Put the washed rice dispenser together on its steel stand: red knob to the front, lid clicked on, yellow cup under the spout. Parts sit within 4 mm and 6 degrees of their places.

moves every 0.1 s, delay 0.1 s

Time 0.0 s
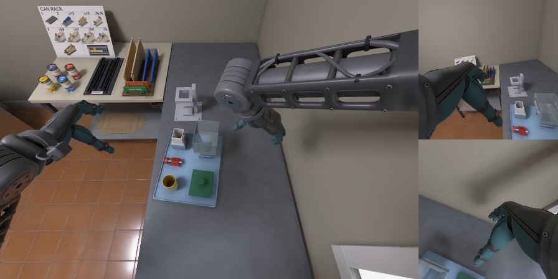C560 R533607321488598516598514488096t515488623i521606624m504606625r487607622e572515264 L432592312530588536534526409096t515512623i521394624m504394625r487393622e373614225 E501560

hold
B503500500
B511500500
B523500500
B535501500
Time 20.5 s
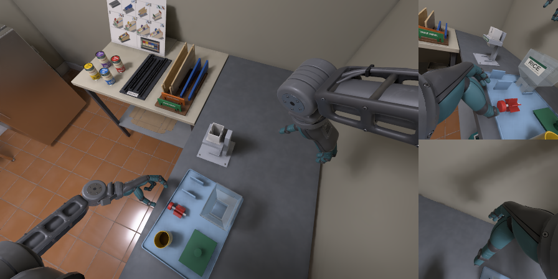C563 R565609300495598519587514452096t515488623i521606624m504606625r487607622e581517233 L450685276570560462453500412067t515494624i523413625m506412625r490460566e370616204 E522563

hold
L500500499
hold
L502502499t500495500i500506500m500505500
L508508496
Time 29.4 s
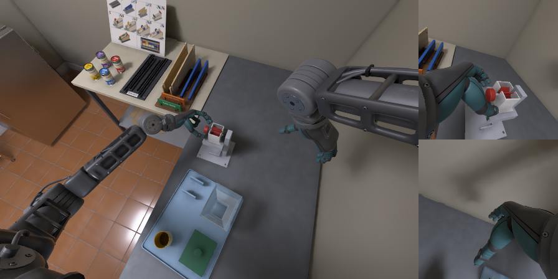C563 R565609300495598519587514452096t515488623i521606624m504606625r487607622e581517233 L497658339577556471465499406061t515491624i523415625m507416625r490460566e393632261 E522563

L483487506500501500500
L481481501501505500500
L487478494502510500500
L498480485503514501500
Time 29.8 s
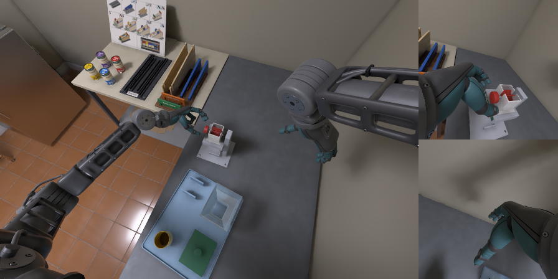C563 R565609300495598519587514452096t515488623i521606624m504606625r487607622e581517233 L492653341577556469463499407061t515491624i523415625m507416625r490460566e390630262 E522563

L506483480503517501500
L511486476504518501500
L512487476504518501500
L512490475504518501500
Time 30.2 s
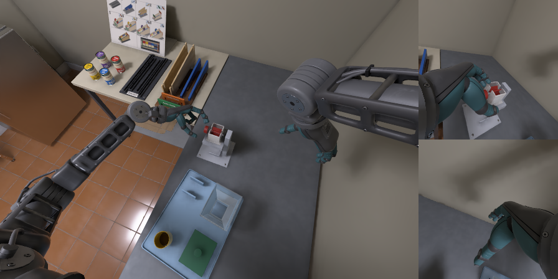C563 R565609300495598519587514452096t515488623i521606624m504606625r487607622e581517233 L492646332567559456443503418061t515491624i523415625m507416625r490460566e389627264 E522563

L511493476504519501500
L511495476504519501500
L512496475504518501500
L512497475504518501500
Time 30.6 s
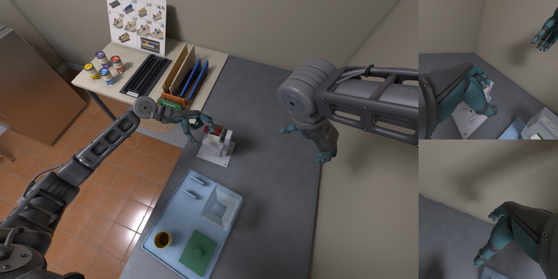C563 R565609300495598519587514452096t515488623i521606624m504606625r487607622e581517233 L496643322553564443423506436061t515491624i523415625m507416625r490460566e392627268 E522563

L512498475504518501500
L512499476504518501500
L512500475504518502500
L512500475504518502500
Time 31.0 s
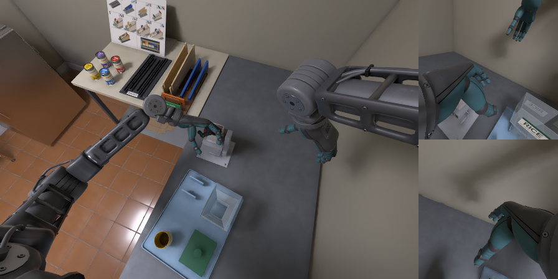C563 R565606304495598519587514452096t515488623i521606624m504606625r487607622e581514236 L502639315536568436410508458061t515491624i523415625m507416625r490460566e398624276 E522563

L512501475504518501500
L512501475504518501500
L512501474504518501500
L512501474504518501500
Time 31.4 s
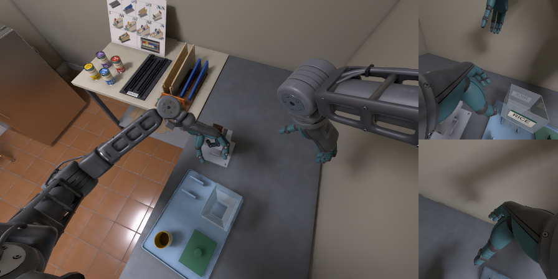C563 R565606304495598519587514452096t515488623i521606624m504606625r487607622e581514236 L506640304517573433402508484061t515491624i523415625m507416625r490460566e404625280 E522563

L512502474504518501500
L512502474504518502500
L512502474504518502500
L512502474504518501500
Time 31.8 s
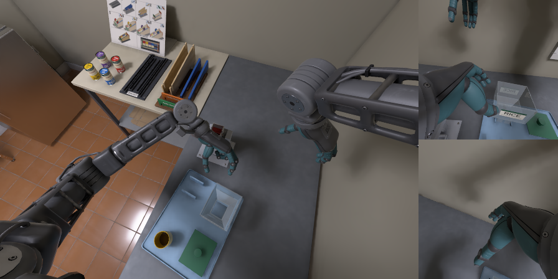C563 R565609300495598519587513452096t515488623i521606624m504606625r487607622e581517233 L509644289498577436401506510061t515491624i523415625m507416625r490460566e412628280 E522563

L512502474504517501500
L511502474504517501500
L510503475503516501500
L509502480502513501500
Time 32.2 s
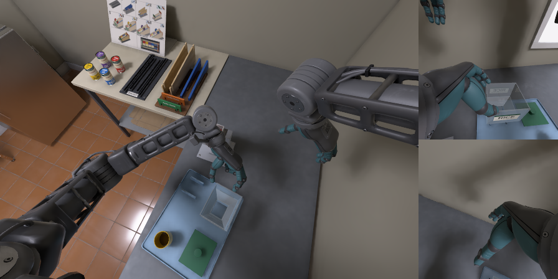C563 R565609300495598519587513452096t515488623i521606624m504606625r487607622e581517233 L513645278481580443406503535061t515491624i523415625m507416625r490460566e421628282 E522563

L506501486502509501500
L503500493502505500500
hold
hold
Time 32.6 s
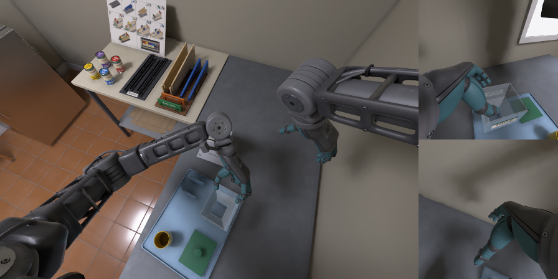C563 R565606304495598519587513452096t515488623i521606624m504606625r487607622e581514236 L517643276473582449412501548061t515491624i523415625m507416625r490460566e428625287 E522563

hold
Lt500501500i500498500
Lt500512500i500486498m500492499r500500506
Lt500528495i499473493m499478495r499491529
Lt500539486i498463486m498467490r497453548
Lt502531485i498468484m498463484r498425537
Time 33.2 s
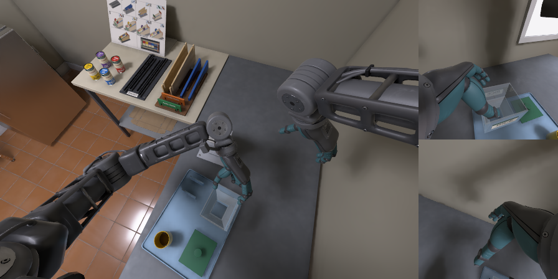C563 R565609300495598519587514452096t515488623i521606624m504606625r487607622e581517233 L516645272473582449412501548083t515502624i523402623m506407624r489460575e427628283 E522563

Lt499520485r499424512
Lt500507493
Lt499504496m499495497
Lr500490494
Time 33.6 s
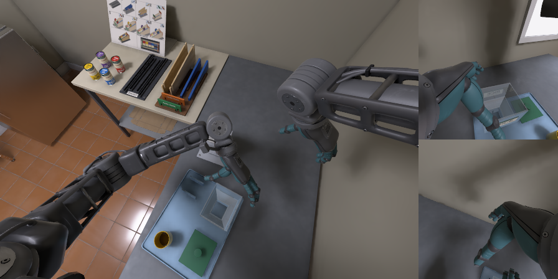C563 R565609300495598519587514452096t515488623i521606624m504606625r487607622e581517233 L516645272473582449412501548096t515535607i521371608m505371609r488380610e427628283 E522563

L499505497t500493507i500512510m500512510r500501503
L496513491t500488509m500512510r500508507
L493521486t500489509i500509507m500511509r500510508
L492523484t500494504m500502501
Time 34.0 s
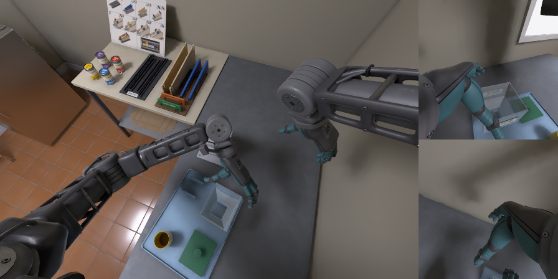C563 R565606304495598519587514452096t515488623i521606624m504606625r487607622e581514236 L516645274473582449412501548096t515531612i521379615m504378616r488376610e427626286 E522563

L493521486t500502498i500503501m500501499
L494518489t500505496i500502501m500501500
L496512493t500501499
Lt500499501
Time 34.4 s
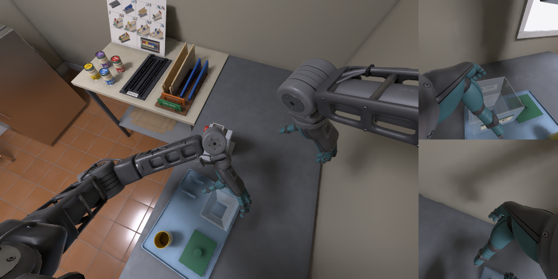C563 R565609300495598519587514452096t515488623i521606624m504606625r487607622e581517233 L512657265473582449412501548096t515528614i521383617m504382617r488382615e421632278 E522563

hold
Lt500498501
L500500500t500498501
Lt500499501i500504503m500504503r500504503
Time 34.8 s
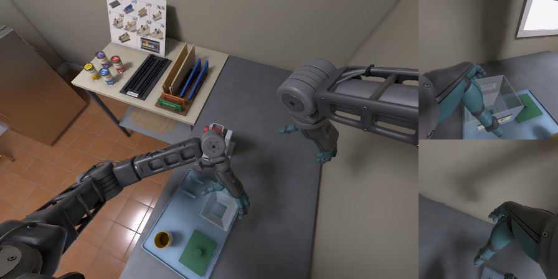C563 R565606304495598519587514452096t515488623i521606624m504606625r487607622e581514236 L513655268473582449412501548096t515525616i521383617m504382618r488382615e421630281 E522563

Lt500489507i500511507m500511507r500511507
Lt500488507i500511507m500512507r500511506
Li500514505m500512504r500512504
Lt500486503i500513502m500512501r500512501
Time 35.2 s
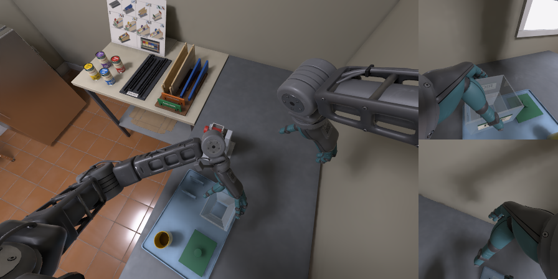C563 R565609300495598519587514452096t515488623i521606624m504606625r487607622e581517233 L512658264473582449412501548096t515516622i521393624m504393625r488392621e421632277 E522563

Lt500497501i500505501m500506500r500507500
Lt500486504i500501501m500500501r500501500
Lt500473505i499507502m500502501
Lt500463505i499514503m500506501
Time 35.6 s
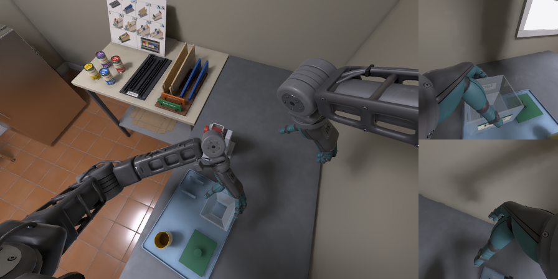C563 R565609300495598519587514452096t515488623i521606624m504606625r487607622e581517233 L512658264473582449412501548096t516513623i521396625m504397626r488398621e421632277 E522563

Lt499467504i499517504m500509501r500507501
Lt499468503i500521504m500513500
Lt498469503i500522505r501509502
L500494500r501509502
L499481501
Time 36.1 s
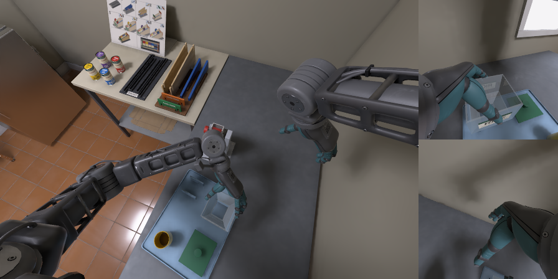C563 R565606304495598519587514452096t515488623i521606624m504606625r487607622e581514236 L513655268473582449412501548096t516509624i521396624m504397625r487397621e421630281 E522563

L499467508501500500500
L498457520501499499500i499520504m501511500r501506501
L496454530501499498500
L494454535501498498500
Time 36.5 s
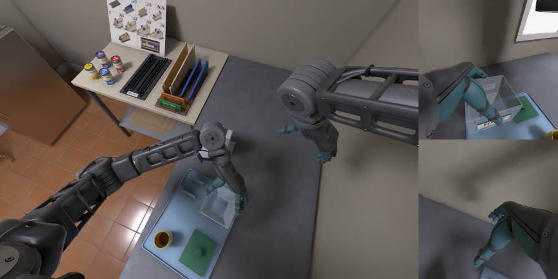C563 R565609300495598519587514452096t515488623i521606624m504606625r487607622e581517233 L511646268474582450412501548096t516510624i521396625m503398625r487398621e421629281 E522563

L494456537501498498500
L494456538501498498500
L494456538501498498500
L494457538501498498500e499468524
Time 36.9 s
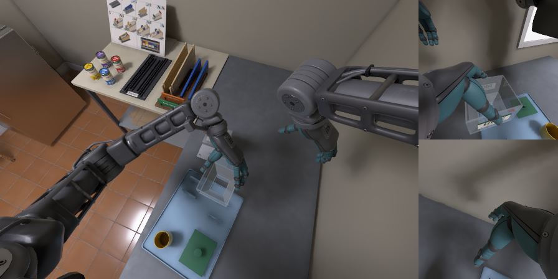C563 R565609300495598519587514452096t515488623i521606624m504606625r487607622e581517233 L509627283478584450411503545096t515510624i521396625m504398625r487398621e423622289 E522563

L494459540500498498500e497464524
L493461543501498498500t498468504m501511501r501507501e496461523
L493466546501497497500e501467518
L492472549501497497500e501467516
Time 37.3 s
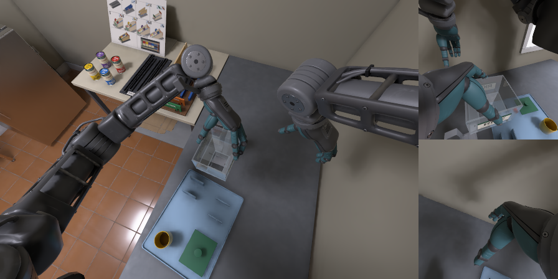C563 R565606304495598519587514452096t515488623i521606624m504606625r487607622e581514236 L508608303482585450410506543096t515510624i521396625m504398625r487398621e424605302 E522563

L492481551501497497500e503469513
L491492554502497497500e507475510
L492503548501497497500e510485506
L495511537501498498500e511492504
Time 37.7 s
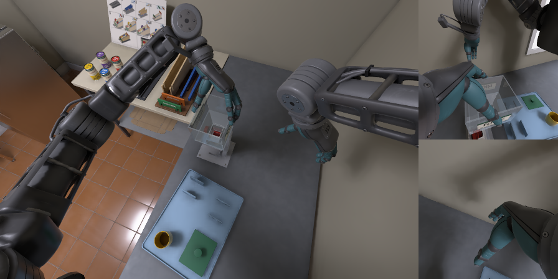C563 R565606304495598519587514452096t515488623i521606624m504606625r487607622e581514236 L504599324488586451408509539096t514511623i521397625m504398626r488398621e425593308 E522563

L497511523501499499500e507496502
L499506511
hold
hold
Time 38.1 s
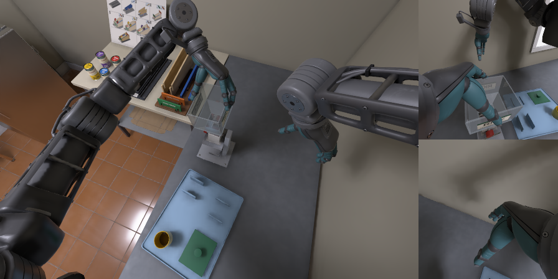C563 R565609300495598519587514452096t515488623i521606624m504606625r487607622e581517233 L502605332491587451408511537096t514511623i521397625m504398626r488398621e427593305 E522563

hold
L500501500
L499503499499500500500t500467504i499518504m501510500r500507501
L498505499498500501500
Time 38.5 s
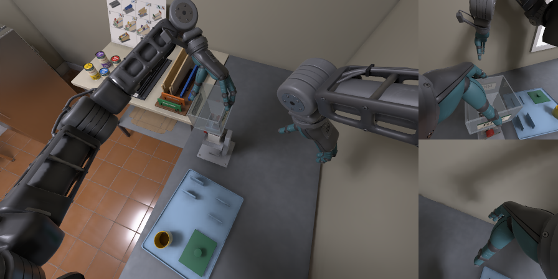C563 R565609300495598519587514452096t515488623i521606624m504606625r487607622e581517233 L502606332491587452408511537096t514511623i521397625m504398626r488398621e427593305 E522563

L498505500498499501500
L500505500
L500505500
L502504501
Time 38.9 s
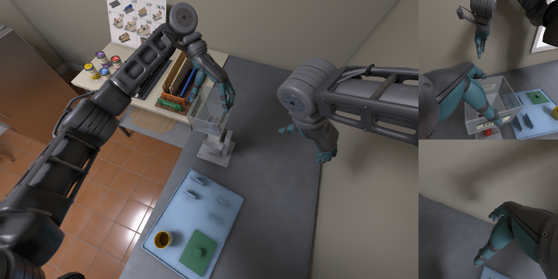C563 R565609300495598519587514452096t515488623i521606624m504606625r487607622e581517233 L501608331490586449407511536096t514511623i521396625m504398626r487398621e427594305 E522563

L504501502
L506500503
L506500503t501468504
L506501503499500502500
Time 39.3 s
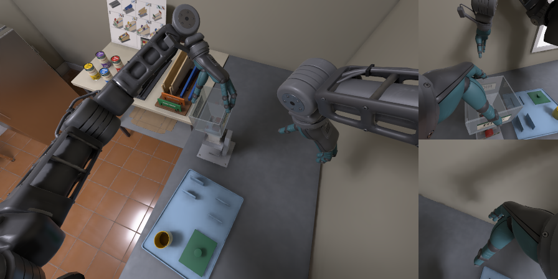C563 R565609300495598519587514452096t515488623i521606624m504606625r487607622e581517233 L503609332490586449407511536096t514511623i521396625m504398626r487398621e428594305 E522563

L506501502499500503500
L506501503499500504500
L505501503499500504500
L505502503499500503500
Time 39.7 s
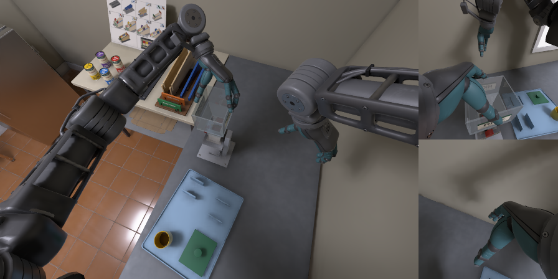C563 R565609300495598519587514452096t515488623i521606624m504606625r487607622e581517233 L505610333486584448407507536096t515511623i521396625m504399626r487399621e433593305 E522563

L505503502499500503500
L505504502499500503500
L504504502499500504500
L504504502499500504500
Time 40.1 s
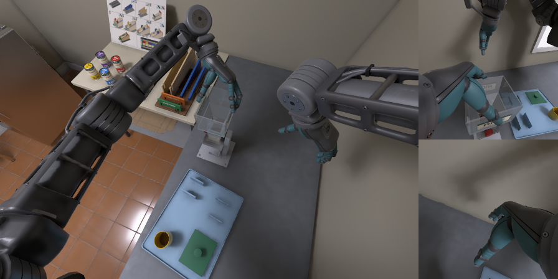C563 R565609300495598519587514452096t515488623i521606624m504606625r487607622e581517233 L507611334483582446407504536096t515511623i521396625m504398626r487399621e437591306 E522563

L504504502499500503500
L502505502
L500505501500500501500
L500506500t500469504i498519504r501508502
